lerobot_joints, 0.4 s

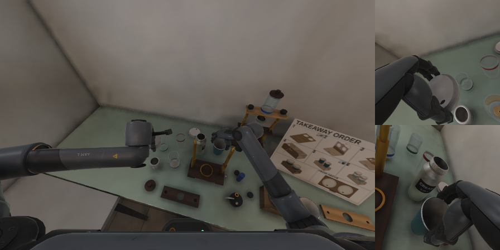R joints 4 27 -14 108 44 -70 -27, 523 -190 906, 1 0 -100, 66 75 1, 67, tips 16 6 124, 27 89 125, 6 89 124, -13 41 58. L joints 47 72 -72 142 27 -89 106, 459 166 1041, 0 0 -100, -93 -36 0, 78, tips 16 1 124, 28 -94 125, 6 -94 124, -14 -43 56. Torso joints 775. Base. Head 0 49. Camera 129 0 1527, 66 0 -75, 0 -100 0
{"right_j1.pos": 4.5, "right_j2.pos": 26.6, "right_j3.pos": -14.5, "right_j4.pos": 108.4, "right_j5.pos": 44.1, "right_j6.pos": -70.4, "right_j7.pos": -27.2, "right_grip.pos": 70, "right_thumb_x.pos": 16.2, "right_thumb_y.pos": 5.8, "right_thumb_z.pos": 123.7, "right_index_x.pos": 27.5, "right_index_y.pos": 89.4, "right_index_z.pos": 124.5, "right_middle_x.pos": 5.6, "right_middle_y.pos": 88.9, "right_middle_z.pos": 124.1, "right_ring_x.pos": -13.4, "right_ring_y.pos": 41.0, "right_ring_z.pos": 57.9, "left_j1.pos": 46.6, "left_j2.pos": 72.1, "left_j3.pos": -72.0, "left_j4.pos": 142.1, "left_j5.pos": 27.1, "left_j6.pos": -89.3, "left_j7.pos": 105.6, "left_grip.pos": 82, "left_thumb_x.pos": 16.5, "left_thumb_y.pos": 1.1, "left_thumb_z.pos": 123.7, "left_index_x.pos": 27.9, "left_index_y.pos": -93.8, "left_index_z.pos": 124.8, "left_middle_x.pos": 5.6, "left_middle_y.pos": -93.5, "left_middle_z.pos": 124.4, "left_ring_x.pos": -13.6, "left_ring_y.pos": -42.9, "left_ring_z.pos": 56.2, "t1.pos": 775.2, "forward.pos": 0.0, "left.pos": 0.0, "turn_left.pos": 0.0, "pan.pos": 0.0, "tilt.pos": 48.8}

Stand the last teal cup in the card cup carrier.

{"right_j1.pos": -2.4, "right_j2.pos": 31.6, "right_j3.pos": -5.3, "right_j4.pos": 119.7, "right_j5.pos": 50.8, "right_j6.pos": -76.9, "right_j7.pos": -27.7, "right_grip.pos": 55, "right_thumb_x.pos": 17.6, "right_thumb_y.pos": 17.0, "right_thumb_z.pos": 123.4, "right_index_x.pos": 27.5, "right_index_y.pos": 84.3, "right_index_z.pos": 125.1, "right_middle_x.pos": 5.6, "right_middle_y.pos": 84.3, "right_middle_z.pos": 123.6, "right_ring_x.pos": -13.4, "right_ring_y.pos": 42.7, "right_ring_z.pos": 56.4, "left_j1.pos": 46.7, "left_j2.pos": 72.0, "left_j3.pos": -72.1, "left_j4.pos": 142.2, "left_j5.pos": 27.0, "left_j6.pos": -89.5, "left_j7.pos": 105.7, "left_grip.pos": 66, "left_thumb_x.pos": 16.9, "left_thumb_y.pos": -7.9, "left_thumb_z.pos": 124.7, "left_index_x.pos": 28.0, "left_index_y.pos": -89.3, "left_index_z.pos": 125.4, "left_middle_x.pos": 4.6, "left_middle_y.pos": -89.6, "left_middle_z.pos": 124.4, "left_ring_x.pos": -13.5, "left_ring_y.pos": -42.9, "left_ring_z.pos": 56.1, "t1.pos": 775.4, "forward.pos": 0.0, "left.pos": 0.0, "turn_left.pos": 0.0, "pan.pos": 0.0, "tilt.pos": 48.8}
